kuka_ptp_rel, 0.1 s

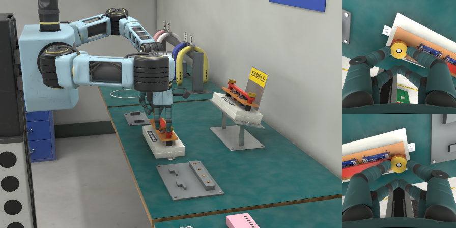R joints 93 39 -98 117 -91 84 0, 394 -98 902, 0 0 -100, -20 -98 0, 21, tips 19 -19 130, 19 18 130, -19 4 126, -19 -5 126. L joints 104 33 -109 115 -84 75 13, 393 80 902, 0 0 -100, 40 -92 0, 21, tips 19 18 129, 19 -19 130, -19 -5 126, -19 5 126. Torso joints 661. Base. Camera 80 -1549 1436, 22 92 -31, 97 -23 0

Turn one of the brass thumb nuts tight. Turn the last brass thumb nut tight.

R: PTP_REL {A1 -0.17, A2 -0.79, A3 0.17, A4 -0.94, A5 -0.02, A6 0.15, A7 11.83}
R: GRIP(6.4)
L: PTP_REL {A1 0.18, A2 0.60, A3 -0.26, A4 0.19, A5 0.00, A6 -0.07, A7 -12.18}
L: GRIP(6.6)
